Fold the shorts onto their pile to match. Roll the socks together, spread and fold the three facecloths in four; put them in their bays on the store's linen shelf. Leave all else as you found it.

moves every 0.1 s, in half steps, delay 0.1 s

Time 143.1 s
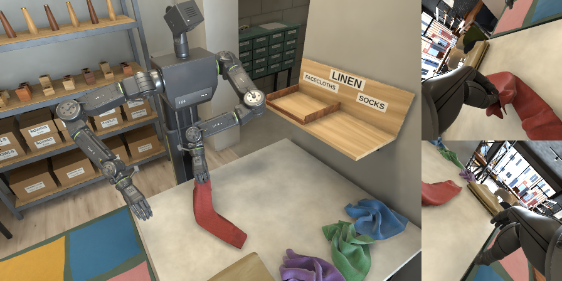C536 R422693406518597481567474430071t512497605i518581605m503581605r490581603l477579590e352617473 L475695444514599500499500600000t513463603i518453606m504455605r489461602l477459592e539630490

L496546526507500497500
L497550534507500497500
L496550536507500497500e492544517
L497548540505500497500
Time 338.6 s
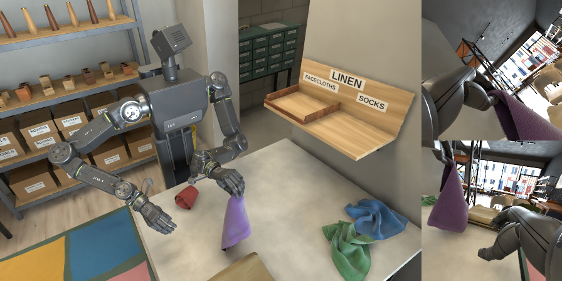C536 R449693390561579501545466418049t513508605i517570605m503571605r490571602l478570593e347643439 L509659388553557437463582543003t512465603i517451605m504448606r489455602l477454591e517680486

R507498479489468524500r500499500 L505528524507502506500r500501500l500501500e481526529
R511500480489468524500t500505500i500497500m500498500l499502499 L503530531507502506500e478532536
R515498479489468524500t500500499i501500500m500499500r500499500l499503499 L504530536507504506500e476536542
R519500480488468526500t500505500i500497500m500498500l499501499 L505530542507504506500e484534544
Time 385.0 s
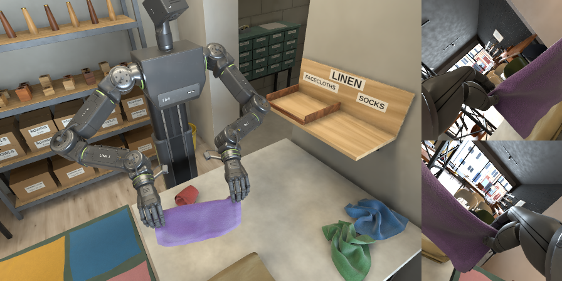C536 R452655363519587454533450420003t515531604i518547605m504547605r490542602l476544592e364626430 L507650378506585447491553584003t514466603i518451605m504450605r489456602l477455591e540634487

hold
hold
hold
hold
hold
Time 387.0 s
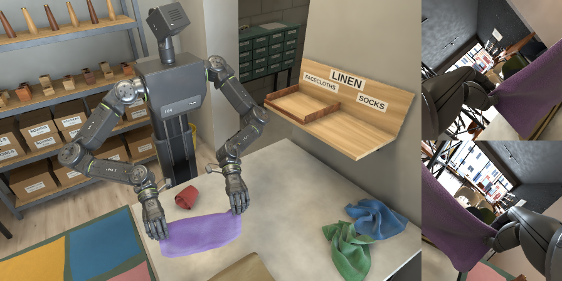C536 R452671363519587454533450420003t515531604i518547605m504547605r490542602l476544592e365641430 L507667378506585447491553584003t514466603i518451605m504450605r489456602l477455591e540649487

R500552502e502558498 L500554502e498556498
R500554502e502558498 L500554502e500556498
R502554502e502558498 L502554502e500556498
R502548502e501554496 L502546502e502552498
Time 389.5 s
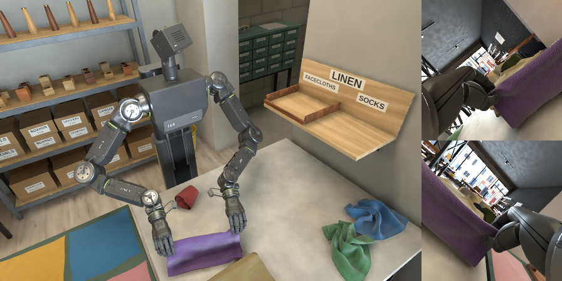C536 R450707371522582447532443424003t515531603i518547605m504547605r490542602l476544592e364669439 L506703386507580440491560580003t514465603i518451605m504450605r489456602l477455591e536679497

R492534547507500504500 L493542550
R492532547507500504500 L494542548506500501500
R492530547509500504500 L492540547506500501500
R492530547509500504500 L492538547506500501500
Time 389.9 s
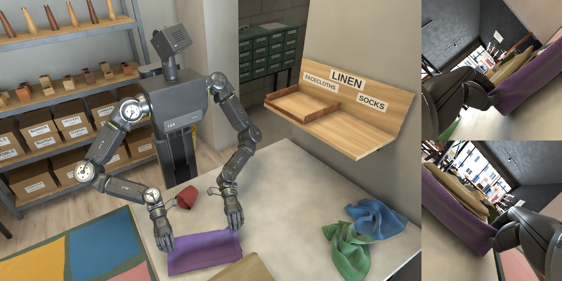C536 R449713379520585451533447422003t515531603i518547605m504547605r490542602l476544592e362670442 L504711395506582443491558581003t514465603i518451605m504450605r489456602l477455591e536683505

R492530547509500504500 L491538549506500499500
R493528550509500504500 L491538551506500499500
R493524550509500504500 L491534549506500499500
R493520543 L493530543506500501500
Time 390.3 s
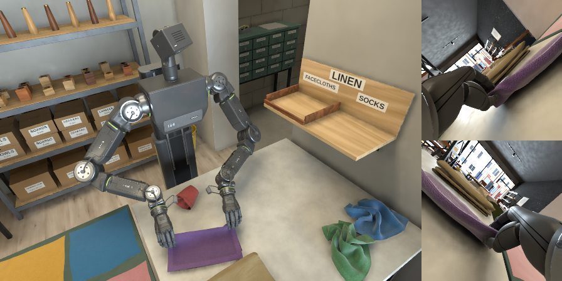C536 R447718387518588456534452419003t515531604i518547605m504547605r490542602l476544592e360671444 L503717402506584446491555583003t514465603i518451605m504450605r489456602l477455591e536686511

R494514536506500501500 L495522534
L497512522e506500510
hold
hold
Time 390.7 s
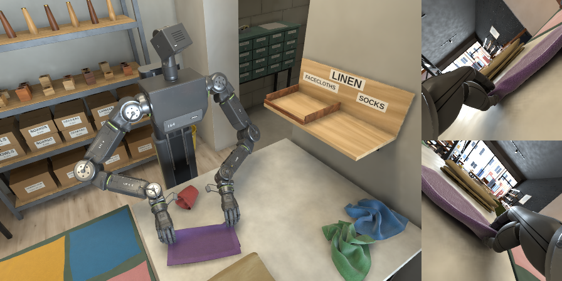C536 R446720391517589458534454418003t515531604i518547605m504547605r490542602l476544592e360671446 L502720407506585447490553584003t514466603i518451605m504450605r489456602l477455591e536687514

hold
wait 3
Rt499508498i500494499m500499500r500501500l500501500 Lt500492498i500506498
R499498504t498501500i500501500m500502500r500506500l500505500 Lt500493498
Rt498495501i500506500m500506501r500510500l500510500 L499500504t500497499i500504499m500502499r500498500l500498501
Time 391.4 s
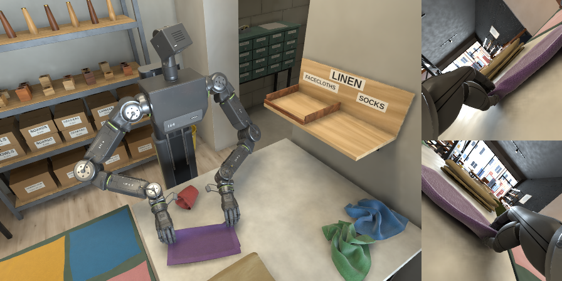C536 R446720391517589458534455418004t515531604i518547606m504547605r490543602l476544592e359671446 L502720407506585447490553584003t514466603i518451605m504450605r489456602l477455591e537687514

Rt498494500i500507499m500506500r500507500l500508500 Lt499504500i500499499m500499499r500494500l500493501
R501498504t498494500i500506499m500505500r500507500l500506500 Lt499509501i500497500m500497500r500492500l500491500
Rt499497500i500503500m500502500l501504500 Lt499509501i499496500r500492500l501494500
Rt499500500 Lt499507501l500496500
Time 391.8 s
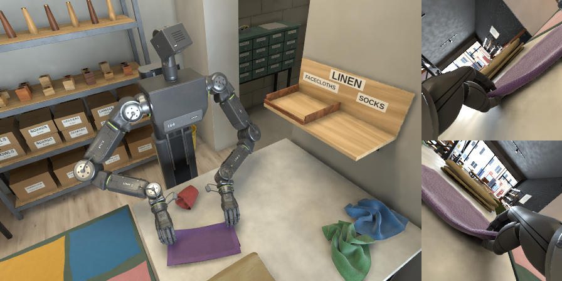C536 R446720392517589458534455418017t513524604i518554605m503554605r490553602l477554592e359671446 L502720407506585447490553584013t513473604i518448605m504447605r489448602l477446592e537687514

Rt500497500i500503500m500503500r500504500l500505500 Li500497500m500498500r500497500l500497500
Rt500496500i500504500m500505500r500505500l500505500 Lt500505500i500495500m500495500r500495500l500494500
R499498504m500504500 L499498504
hold
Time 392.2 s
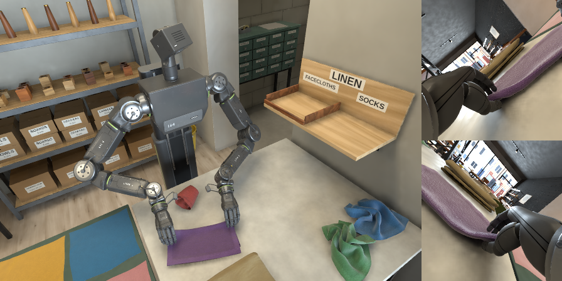C536 R446720392517589458534455418024t512521604i518558605m503558605r490558602l477560592e359671446 L502720407506585447490553584023t512478604i517443605m504443605r489443602l477441592e537687514

hold
Lr500499500
Rt500497500i500502500m500502500r500502500l500503500 L502498502t500502500i500498500m500497500r500497500l500497500
Lt500503500
Rl500502500 Lt500502500i500498500
hold
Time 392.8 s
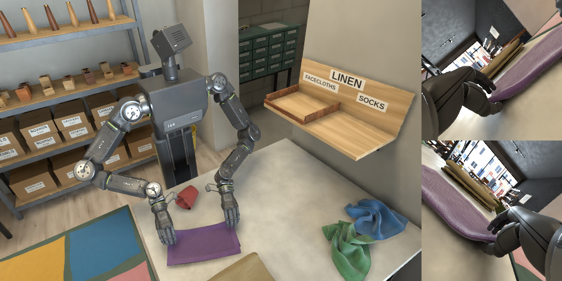C536 R446720392517589458534455418029t512518604i518560605m503560605r490561602l477563592e359671446 L502720407506585447490553584030t512482604i517439605m504439605r489439602l477437592e537687514

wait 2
R498494520t500499500i500502500m500501500r500501500l500501500 L497494514t500501500i500499500m500499500r500499500l500499500
R494490538t500497500i500503500m500503500r500503500l500503500 L494490525502500498500t500503500i500497500m500498500r500498500l500497500
R491484551502500502500e482488506 L493484540504498499500m500498500r500497500
R490478553503498503500i500502500m500503500e481482502 L492480547504496499500t500503500m500498500
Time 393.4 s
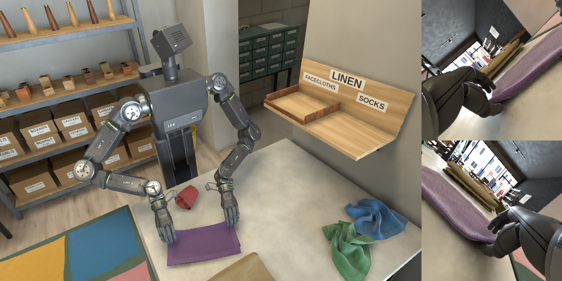C536 R445719396517589458534455418034t512516604i518563605m503563605r490563602l477565592e358670447 L501719410506585448490552585034t512484604i517437605m504437605r489437602l477435592e538687516

R493474540507492504500r500501500 L495480552504490501500i500499500
R497470522509484506500t501499500i500501500r500501500l500501500 L498482555504484501500i500499500m500498500r500499500l500499500
R500466508511480506500 L506482557504478501500m500499500
R500462500513476507500t500499500i500501500m500501500r500501500l500501500 L516484559504476501500t500501500i500499500m500499500r500499500l500499500
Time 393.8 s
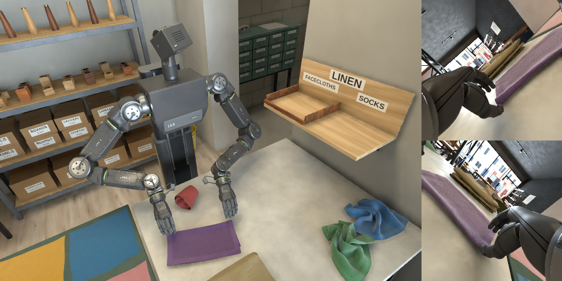C536 R445715401517591463540459418037t513515604i518564605m503564605r490564602l477566592e354665445 L501716418509586450484550585037t512485604i517436605m504435606r489435602l477434592e538688522

R500458498515474507500t500499500r500501500 L526484561504474501500
R501452494514474509500t500499500i500501500r500501500l500501500 L535484563504474501500t500501500i500499500m500499500r500499500l500499500
R502448492512474509500t500499500r500501500 L546486563504474501500e513496544
R503448488512476509500i500501500 L552486561504474501500t501501500i500499500e519490543
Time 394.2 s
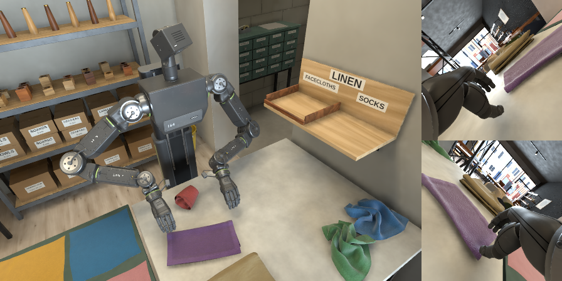C536 R445709400517594472552467421038t513514604i518565605m503565605r489565602l477567592e352658442 L505714427515587454473549583038t512486604i518435605m504435606r489435602l477433592e538689527

R503454488511478506500 L548490553504478501500
R502462490509484504500 L540492542502484500500
L525496528502490500500
R500486498
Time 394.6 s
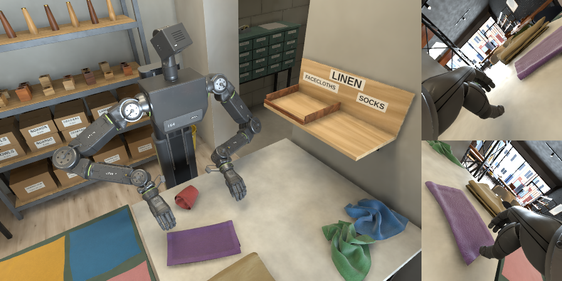C536 R445702399517596480562474426039t513514604i518565605m503565605r489566602l477567592e350648438 L513713435519588457463547580040t513487604i518435605m504435606r489434602l477433592e541687535

R500494500500498500500
L502500502
R500498502
hold
hold
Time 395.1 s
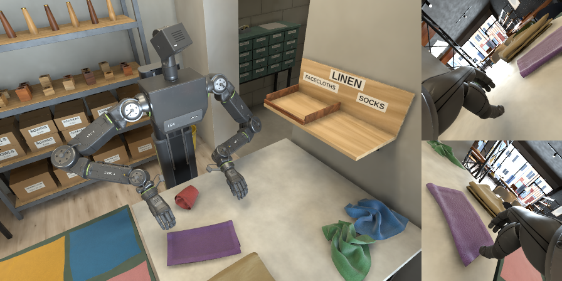C536 R445701399517597480563474427039t513514604i518565605m503565605r489566602l477567592e350648438 L513713436520589458462547580040t513487604i518434605m504435606r489434602l477433592e541687535

R510496500502492502500
R521496496505484507500t500499500m500501500r500501500l500501500
R537496492508476512500
R547494490509470514500i500501500
R557494490511466515500
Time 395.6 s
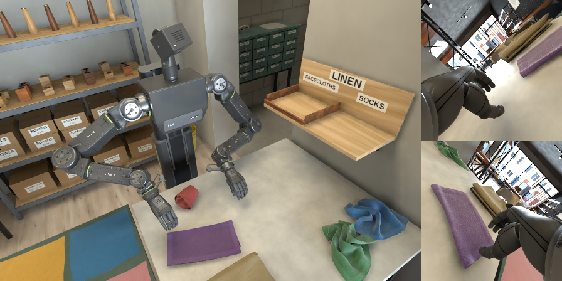C536 R447701398515597483568477430040t513513604i518565605m503566605r489566602l477568592e352649436 L513713436520588458462547580040t513487604i518434605m504435606r489434602l477433592e541687535

R561492491511462515500
R565494492511462515500
R567494492511462515500t500499500l500501500
R571494493511462515500
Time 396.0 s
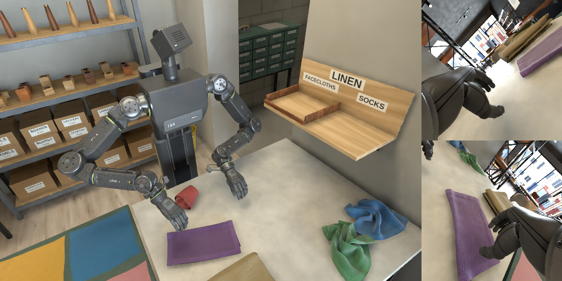C536 R458701396508599492583489446041t512513604i518566605m503566605r489567602l477568592e363652428 L513713436520588458462547580040t513487604i518434605m504435606r489434602l477433592e541687535

R573496495511460515500
R577498496509460514500
R580500497505460513500
R588504499503460513500
